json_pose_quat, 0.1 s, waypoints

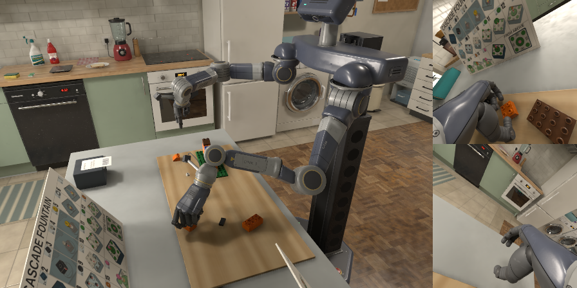R 563 -299 130, -1 0 -100, -9 -100 0, 50, tips 15 14 124, 24 79 126, 7 79 125, -10 40 66, -21 39 59. L 653 257 27, 0 0 -100, -86 -51 0, 23, tips 16 -20 106, 17 -73 107, 6 -43 74, -10 -40 66, -22 -39 59. Base. Camera 767 972 699, -25 -84 -47, -95 30 -3
{"right": {"position": [0.563, -0.299, 0.130], "rotation": [0.001, 0.999, -0.046, -0.004], "gripper": 0.050, "thumb": [0.015, 0.014, 0.124], "index": [0.024, 0.079, 0.126], "middle": [0.007, 0.079, 0.125], "ring": [-0.010, 0.040, 0.066], "little": [-0.021, 0.039, 0.059]}, "left": {"position": [0.653, 0.257, 0.027], "rotation": [0.001, -0.869, 0.495, 0.002], "gripper": 0.023, "thumb": [0.016, -0.020, 0.106], "index": [0.017, -0.073, 0.107], "middle": [0.006, -0.043, 0.074], "ring": [-0.010, -0.040, 0.066], "little": [-0.022, -0.039, 0.059]}, "base": [0.000, 0.000, 0.000]}

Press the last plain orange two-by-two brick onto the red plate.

{"right": {"rotation": [0.002, 0.999, -0.046, -0.003], "ring": [-0.010, 0.041, 0.065], "little": [-0.021, 0.039, 0.058]}, "left": {"position": [0.652, 0.256, 0.019], "rotation": [0.001, -0.868, 0.497, 0.002], "gripper": 0.017, "thumb": [0.016, -0.023, 0.106], "index": [0.017, -0.066, 0.107], "middle": [0.006, -0.044, 0.073], "ring": [-0.010, -0.041, 0.066]}}
